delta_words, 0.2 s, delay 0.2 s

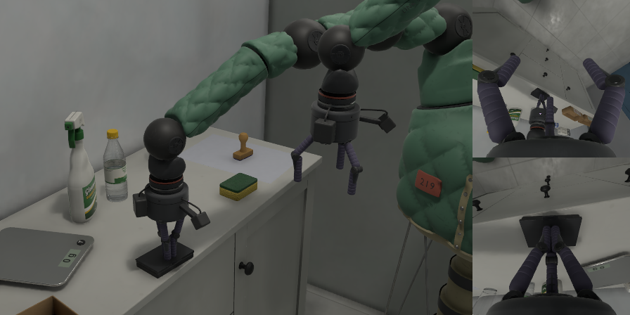R -123 679 1011, 0 100 -1, -18 -1 -98, 2. L 176 499 980, 0 100 0, 54 0 -84, 102. Camera 708, 1 42 91, 100 -2 0

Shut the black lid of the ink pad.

R right 6 near 1 tipaway 0 open 40 L left 2 down 1
